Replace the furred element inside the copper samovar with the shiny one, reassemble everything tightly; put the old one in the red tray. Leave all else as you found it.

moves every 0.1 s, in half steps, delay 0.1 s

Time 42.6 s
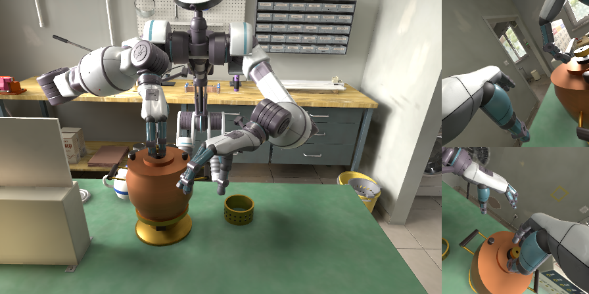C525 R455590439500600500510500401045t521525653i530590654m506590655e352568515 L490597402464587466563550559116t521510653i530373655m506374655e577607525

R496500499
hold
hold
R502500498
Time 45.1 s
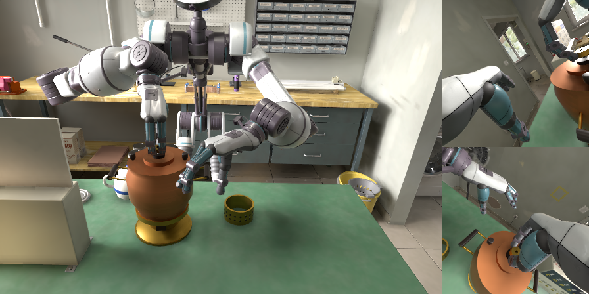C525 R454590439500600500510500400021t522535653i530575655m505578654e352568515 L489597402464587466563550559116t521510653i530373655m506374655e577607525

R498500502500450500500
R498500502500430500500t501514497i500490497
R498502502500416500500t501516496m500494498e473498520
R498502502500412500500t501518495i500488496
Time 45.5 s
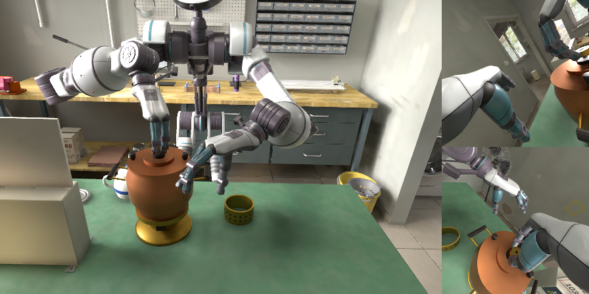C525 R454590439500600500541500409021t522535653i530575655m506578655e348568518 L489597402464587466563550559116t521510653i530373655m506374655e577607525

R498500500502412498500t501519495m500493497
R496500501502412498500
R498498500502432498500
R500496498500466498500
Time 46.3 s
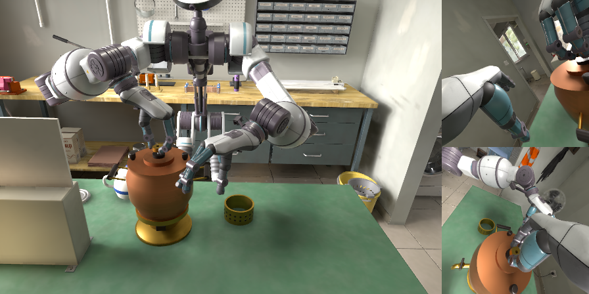C525 R454589440500600499593499462020t522535653i531574655m506577654e348569517 L489597402464587466563550559116t521510653i530373655m506374655e577607525

Rt501512497i499491497m501495498
R500498500
Rm500495498
Rt500513497
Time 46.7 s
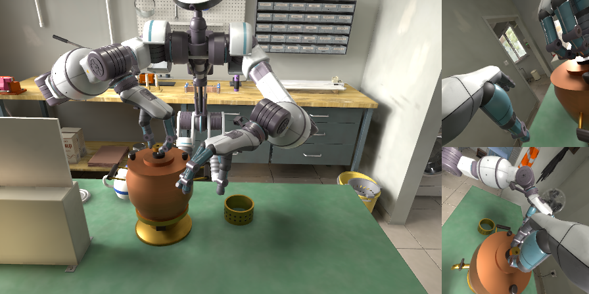C525 R454589440500600500593500462021t522535653i530574655m506577654e349569517 L489597402464587466563550559116t521510653i530373655m506374655e577607525

hold
R498498502
hold
L500498500
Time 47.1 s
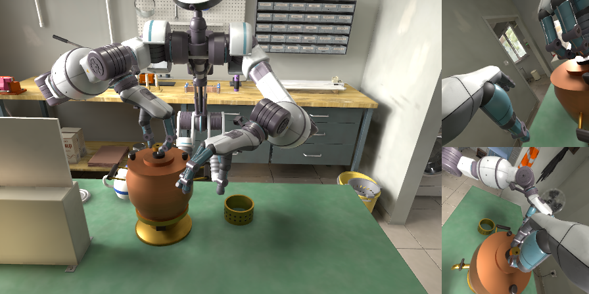C525 R454588440500600500593500462021t522534653i530574655m506577654e348569517 L489597402464587466563550559116t521510653i530373655m506374655e577607525

hold
hold
Rt501515496m500494498 Lt500496501m500501500
Rt501516496i499490497 Lt500493501i500504500m500504500
Lt500494500i500507500
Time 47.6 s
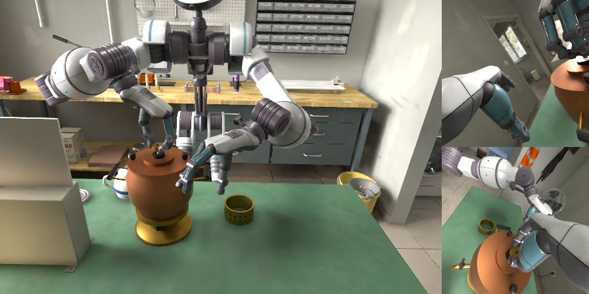C525 R454588440500600500593500462021t522535653i530574655m505577654e348569517 L489597402464587466563550559115t521510653i530373655m506374655e577607525

Rm501494497 Lt500496500i500503500m500504500
Ri500489496 Lt500498500i500503500m500504500
Lt500501500i500499500m500499500
Lt500494501i500504501m500501500
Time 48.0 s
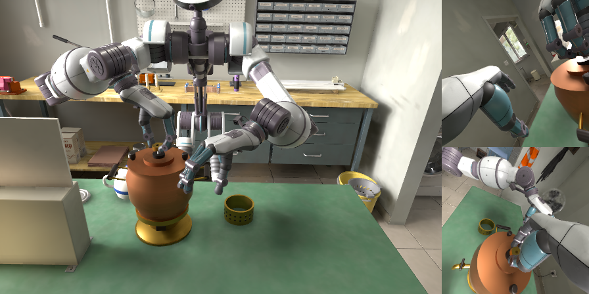C525 R454588440500600500593500462021t522535653i530574655m506577654e348569517 L489597402464587466563550559103t521503653i529379655m506379655e577607525

Lt500499500i501500500m500501500
Li500499500m500501500
Lt500492501i500505501m500503500
Lt501481501i500512501m500506500
Lt501477501i500515501m500508500
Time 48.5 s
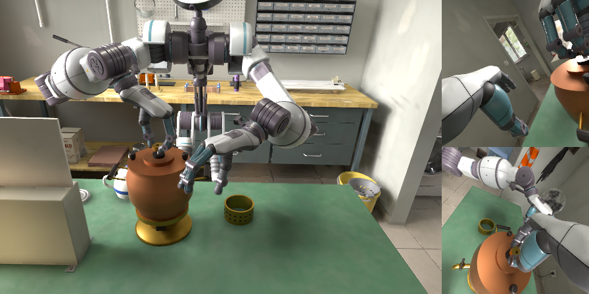C525 R454588440500600500593500462021t522535653i530574654m506577654e348569517 L489597402464587466563550559099t521500654i530381656m506380655e577607525

R500496500 L496496503t500509499i500493499m500499500
R498484500 L488484513504494497500t499517499i500491499m500497500
R494472501 L476468525509488494500t499517498i500491498
R476466505500504500500 L461448540516480491500
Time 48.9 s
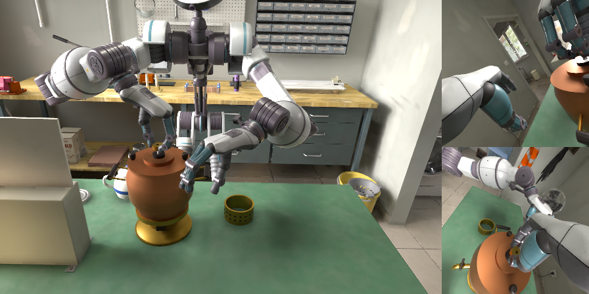C525 R454587440500600500593500462021t522535653i530574654m506577654e348569517 L488596402464587466563549560092t522495655i530384656m506383655e577606524

R455470509500508500500 L449440551520476488500t500502499
R427476515500512500500t502519495i499489496m500493497e448482537 L440434557522472485500
R407484517502514500500t502521494i499487496m500492497e435484552 L436438560524470485500
R395492517502516500500t502523493i499486495m501491497 L435446562525470485500
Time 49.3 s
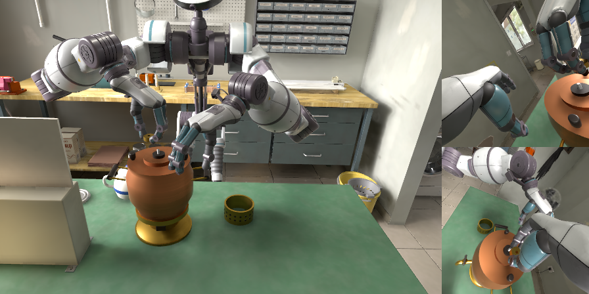C525 R446581441500600500591500458020t522535653i530574654m506577654e343566521 L480585412476593473555536575099t521501653i530382655m506382655e574600519

R394500519500518500500 L435458562524470485500
R396516519500518500500 L437476562524470485500
R402532518500520500500 L435494564524472485500
R411552516502522502500e444504575 L433516564524474485500
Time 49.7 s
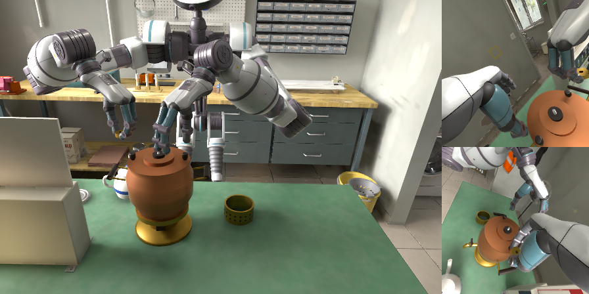C525 R424581445500600500585499447020t522535653i530574655m506577654e329565534 L468577425489598485539518590099t521502653i530382655m506382655e563592509

R421568514500522502500e451508571 L437534562522476487500
R433582511500520500500e458512567 L452540546516482491500
R443592509500520500500e465516562 L471536530511490494500
R455596507500520500500e474518552 L490520512
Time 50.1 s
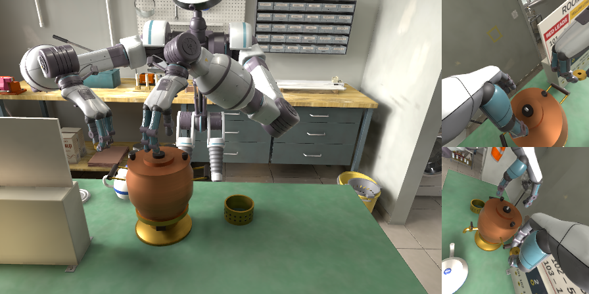C525 R408595448500600500576500435020t522535653i530574655m506577654e319567549 L456582437498600498524502597099t521502653i530382655m506382655e551591505

R465602507500520500500e478518545
R473604505500518500500e485520538
R472602504500518502500e488520533 L500498500500500500500
R476602505500516500500e493522526 L498500500
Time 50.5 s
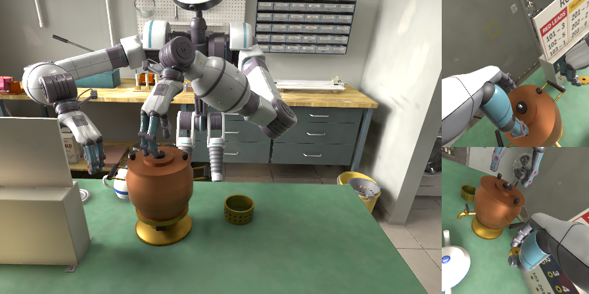C525 R400615450500600500566500425020t522535653i530574655m506577654e314570558 L455585439500600500522500597099t521502653i530382655m506382655e549592505

R476600505498516500500e493522526
R480592504498514500500e496522521
R482588504500512500500e499522515
R486582503500512500500e502522510
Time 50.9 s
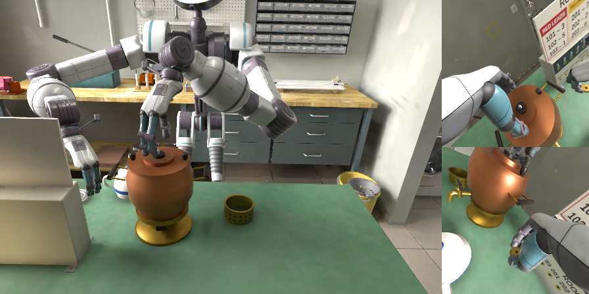C525 R395635451500600500557500418020t522535653i530574655m506577654e313575563 L454585439500600500522500597099t521502653i530382655m506382655e549591505

R488574502498510500500
R492558502498506500500
R495546503
R498522500
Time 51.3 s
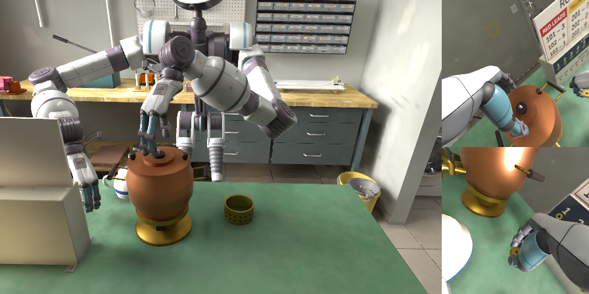C525 R392651451500600500552500414020t522535653i530574655m506577654e314579565 L455585439500600500522500597099t521502653i530382655m506382655e549591505

hold
hold
R500500500 L500504500
R500510500 L500520500500496500500
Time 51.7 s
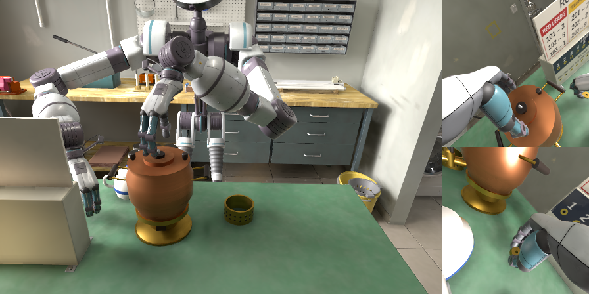C525 R392653451500600500552500414020t522535653i530574655m506577654e314580565 L455585439500600500522500597099t521502653i530382655m506382655e549591505

R500520500498502502500 L500536498
R500522500 L500544498500496500500
R500514500 L500538498
R500506500 L500530500
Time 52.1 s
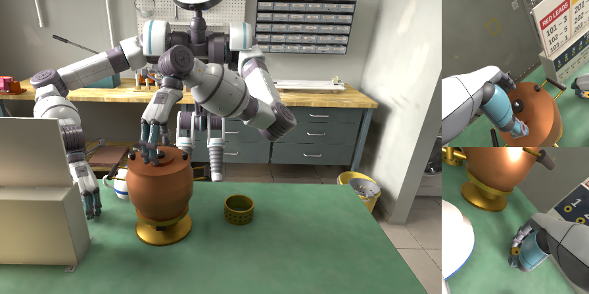C525 R392657451499600499551500414020t522535653i530574655m506577654e314582565 L455592439500600500520500598099t521502653i530382655m506382655e550595507

R500502500 L500522502
hold
hold
hold
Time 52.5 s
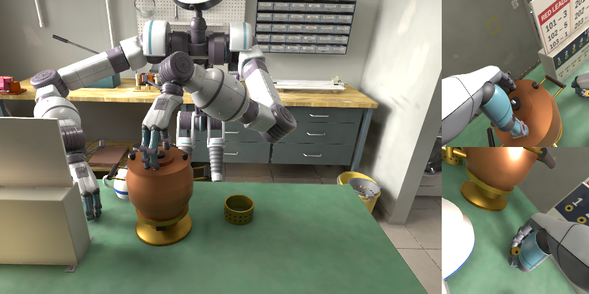C525 R392657451499600499551500414020t522535653i530574655m506577654e315582565 L455595439500600499520501598099t521502653i530382655m506382654e550597508

Rt503523494m500490496
L500504500
hold
hold
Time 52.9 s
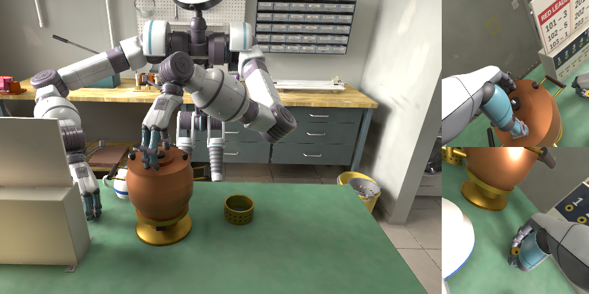C525 R392657451499600499551500414020t523535653i530574655m505577654e315582565 L455595439500600499520501598099t521502653i530382655m506382654e550598508

L500506500
L502508500
hold
hold
L500506498
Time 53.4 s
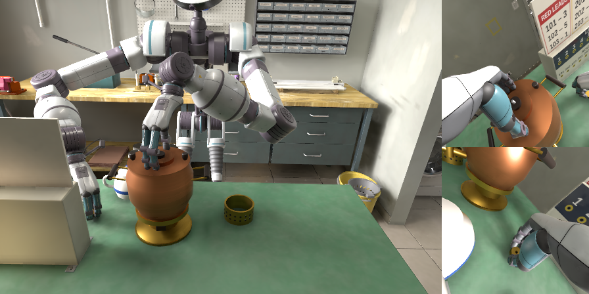C525 R392657451499600499551500414020t523535653i530574655m505577654e315582565 L455595439500600498520502598099t521502653i530382655m506382654e551598508

hold
Rt501512497i499493498m501495498 Lt500496500i500504500m500504500
Rt499500500i500499500m500499500 Lt500494500i500505500m500505500
Rt500499500i500501500m500501500 Li500505500m500506500
Lt500494500i500505500
Rt500500499i500501500m500501500 Lt500494500i500506500m500506501
